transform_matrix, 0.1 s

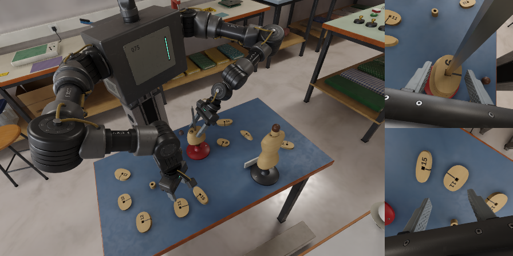R 480 -239 122, 0 1 -100, 34 -94 -1, 67. L 332 4 148, -22 -64 -74, -94 33 0, 62. Base. Camera 834 -407 809, -56 44 -71, 70 71 -11
right matrix: 0.941 0.338 -0.001 0.480 0.338 -0.941 0.005 -0.239 0.000 -0.005 -1.000 0.122; gripper: 0.067
left matrix: -0.247 -0.943 -0.222 0.332 -0.694 0.332 -0.638 0.004 0.676 -0.003 -0.737 0.148; gripper: 0.062
base: 0.000 0.000 0.000

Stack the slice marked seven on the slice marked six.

right matrix: 0.941 0.338 -0.001 0.480 0.338 -0.941 0.004 -0.239 0.001 -0.004 -1.000 0.122
left matrix: -0.248 -0.943 -0.222 0.333 -0.695 0.333 -0.637 0.006 0.674 -0.004 -0.738 0.149
